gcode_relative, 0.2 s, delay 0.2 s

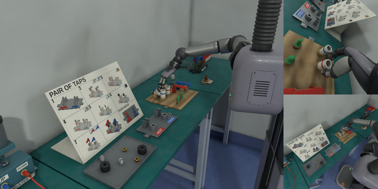R 416 -406 68, 0 0 -100, 75 66 0, 41, tips 13 13 104, 20 66 105, 5 67 105, -9 33 56. Base. Camera 228 861 639, 23 -87 -43, -97 -25 -3

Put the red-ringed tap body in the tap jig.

G91 G1 X0.0 Y0.0 Z0.0 A0.0 B0.0 C0.0 S29.8
M100 (thumb) 0.1 1.2 0.0
M100 (index) 0.0 -2.0 0.0
M100 (middle) 0.0 -2.1 0.0
